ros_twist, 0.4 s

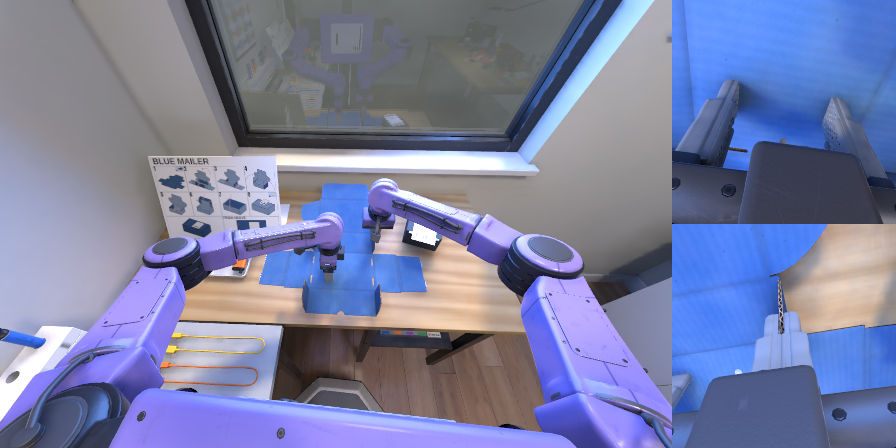R 607 -83 72, 15 -1 -99, 4 -100 1, 3. L 493 59 15, 0 0 -100, -100 -4 0, 69. Base. Head 5 50. Camera 125 6 683, 64 6 -76, 9 -100 0

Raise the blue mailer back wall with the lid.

right_twist: {linear: {x: -0.102, y: -0.004, z: 0.003}, angular: {x: 0.02, y: -0.42, z: -0.01}}
right_gripper: {position: 0.006}
left_twist: {linear: {x: 0.000, y: 0.000, z: 0.000}, angular: {x: 0.00, y: 0.00, z: 0.00}}
left_gripper: {position: 0.070}
cmd_vel: {linear: {x: 0.000, y: 0.000}, angular: {z: 0.000}}
head: {pan: 0.00, tilt: 0.00}
